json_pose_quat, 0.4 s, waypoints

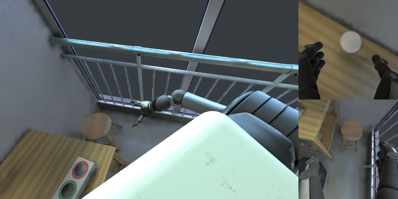R 468 -167 169, 49 51 -70, 82 -54 18, 126, tips 0 -75 145, 23 74 147, 0 74 147, -23 74 147. L 557 662 157, 15 39 -91, 93 -36 0, 110, tips 0 64 145, 23 -63 147, 0 -63 147, -23 -63 147. Base. Camera 114 -40 841, 48 -32 -82, -55 -83 0
{"right": {"position": [0.468, -0.167, 0.169], "rotation": [0.103, -0.795, -0.470, -0.370], "gripper": 0.126, "thumb": [0.000, -0.075, 0.145], "index": [0.023, 0.074, 0.147], "middle": [0.000, 0.074, 0.147], "ring": [-0.023, 0.074, 0.147]}, "left": {"position": [0.557, 0.662, 0.157], "rotation": [0.122, -0.804, -0.554, -0.177], "gripper": 0.110, "thumb": [0.000, 0.064, 0.145], "index": [0.023, -0.063, 0.147], "middle": [0.000, -0.063, 0.147], "ring": [-0.023, -0.063, 0.147]}, "base": [0.000, 0.000, 0.000]}

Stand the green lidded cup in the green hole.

{"right": {"thumb": [0.000, -0.076, 0.145]}, "left": {"position": [0.565, 0.679, 0.128], "rotation": [0.111, -0.840, -0.496, -0.188]}}
